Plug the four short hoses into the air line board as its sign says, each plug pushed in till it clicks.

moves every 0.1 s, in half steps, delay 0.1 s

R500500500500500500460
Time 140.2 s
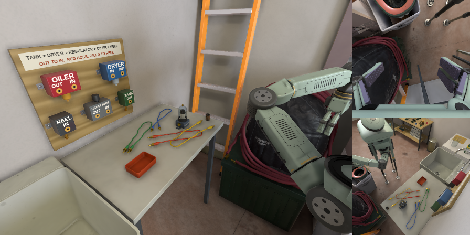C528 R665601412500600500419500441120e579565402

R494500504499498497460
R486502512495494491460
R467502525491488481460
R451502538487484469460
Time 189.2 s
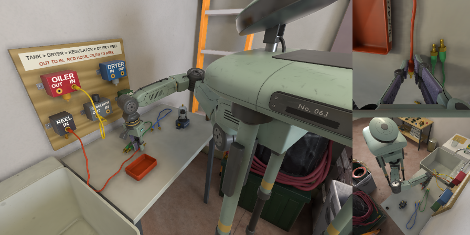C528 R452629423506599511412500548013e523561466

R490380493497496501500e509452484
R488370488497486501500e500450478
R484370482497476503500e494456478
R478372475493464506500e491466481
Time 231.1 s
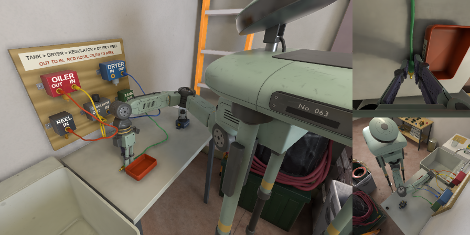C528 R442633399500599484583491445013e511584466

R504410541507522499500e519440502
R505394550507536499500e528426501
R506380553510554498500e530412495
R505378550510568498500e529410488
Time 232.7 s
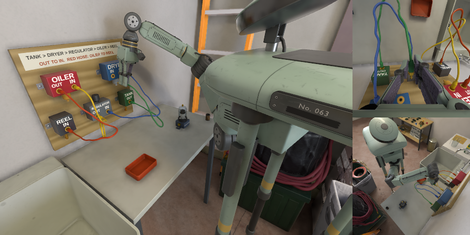C528 R440554448476596486447475419013e531544460

R465496546
R474502526502500501500
R485504511
R494502504
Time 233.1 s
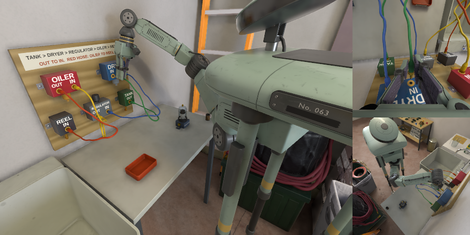C528 R433552459474596486444474421013e524543458

hold
hold
hold
hold
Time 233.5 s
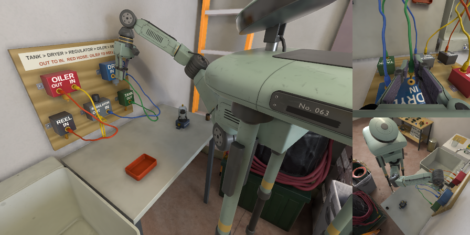C528 R432552459474596487444474421013e523544458

hold
R497498501
R494496504
R491496507
R487498510502500501500
R485500511
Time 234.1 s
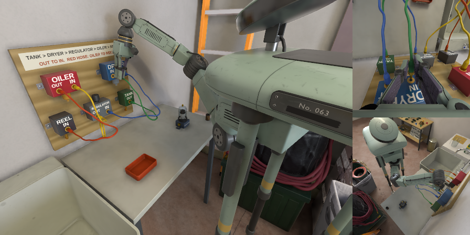C528 R431552460474596487445474421013e522543457

R484500513
R481500514
R481500514501502503500
R478500515505502504500
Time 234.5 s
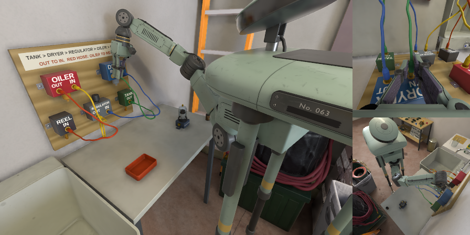C528 R428552462474596487445474421013e518543456

R478502515504502506500
R478502515504502506500
hold
R486502512504502506500
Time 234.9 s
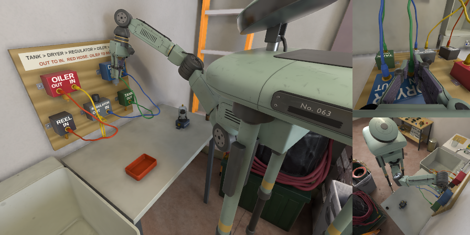C528 R426552464474596488445475421014e516543455

hold
hold
R494500504499502502500
R500500500496500498500
R503500499
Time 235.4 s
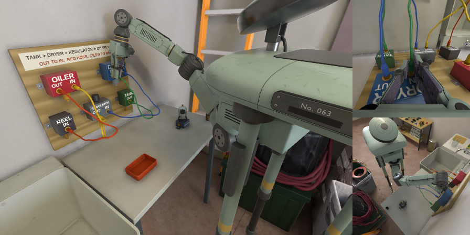C528 R426552464474596488445475421013e516543455

R503500499498500499513
hold
R500500500
hold
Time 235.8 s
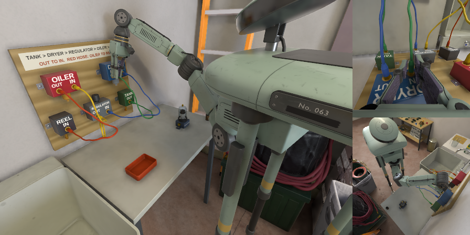C528 R426552464474596487445474421021e515543455

R500498500
R504494500
R510486496
R523476486
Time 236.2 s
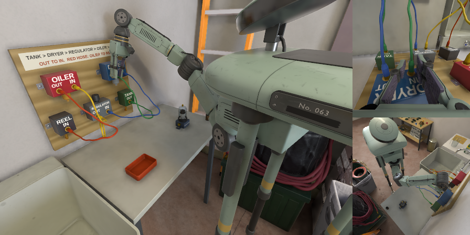C528 R427551464474596487445474421027e515543455

R538468473
R561468450499500502500e562486513
R576474430e581488519
R587484413e587494520
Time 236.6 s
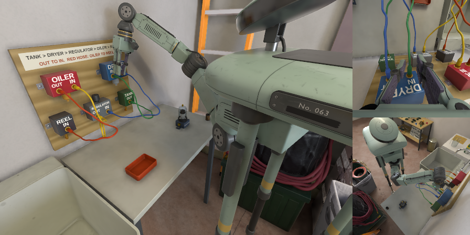C528 R434546458474596487445474421027e523541456

R593490400498500499540e584496516
R589502399499500497540e576500511
R583510403499500497540e564500508
R562524420499498497539e549506508
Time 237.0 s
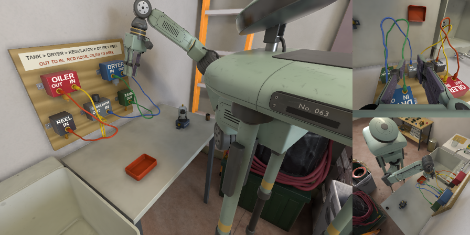C528 R452544439473595488444474421031e540540459

R540532443
R516534468
R503526484
R498516495
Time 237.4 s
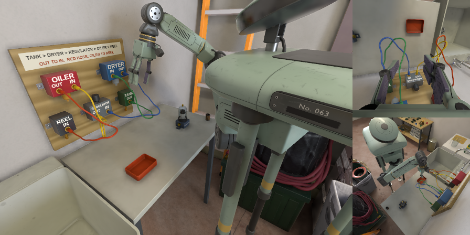C528 R461549427473596488445474421065e548541461

hold
hold
hold
hold
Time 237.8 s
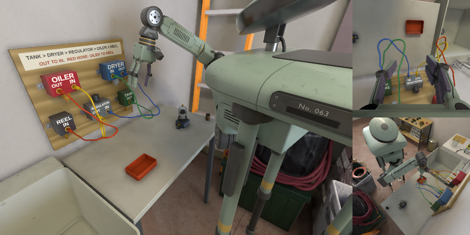C528 R461551426474596487445474421070e547542461

hold
hold
hold
hold
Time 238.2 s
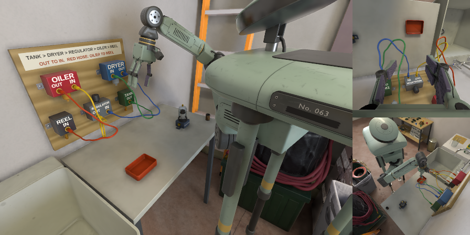C528 R461551426474596487445474421070e547542462

hold
hold
hold
hold
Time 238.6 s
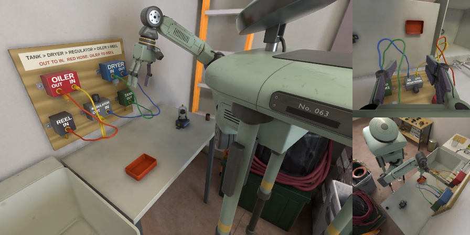C528 R461551426474596487445474421070e547542462

done
